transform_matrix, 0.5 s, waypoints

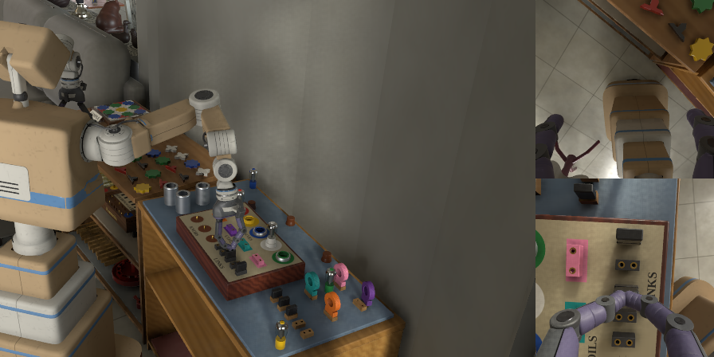R 49 -610 123, -15 -16 -98, -68 74 -2, 0, tips 0 -5 143, 0 4 144. L 404 72 254, 0 0 -100, 0 -100 0, 126, tips 0 75 146, 0 -74 147. Base. Camera -1322 -980 1079, 87 18 -46, 23 -97 6
right matrix: -0.722 -0.677 -0.146 0.049 -0.659 0.736 -0.157 -0.610 0.213 -0.017 -0.977 0.123; gripper: 0.000; thumb: 0.000 -0.005 0.143; index: 0.000 0.004 0.144
left matrix: 1.000 0.000 -0.002 0.404 0.000 -1.000 -0.001 0.072 -0.002 0.001 -1.000 0.254; gripper: 0.126; thumb: 0.000 0.075 0.146; index: 0.000 -0.074 0.147
base: 0.000 0.000 0.000

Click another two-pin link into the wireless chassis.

right matrix: -0.723 -0.675 -0.149 0.048 -0.660 0.738 -0.140 -0.608 0.205 -0.003 -0.979 0.134; thumb: 0.000 0.022 0.127; index: 0.000 -0.035 0.116
left matrix: 1.000 0.000 -0.001 0.404 0.000 -1.000 0.003 0.070 -0.001 -0.003 -1.000 0.255
